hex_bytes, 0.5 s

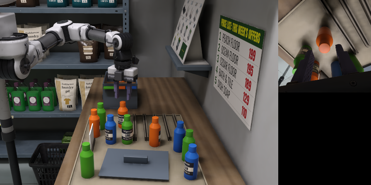R -63 435 1149, -1 100 0, 93 0 -37, 42. Base. Camera 587, 0 34 94, 100 -1 0

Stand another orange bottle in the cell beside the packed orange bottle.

8057F69837E780B7FE9E7800800800
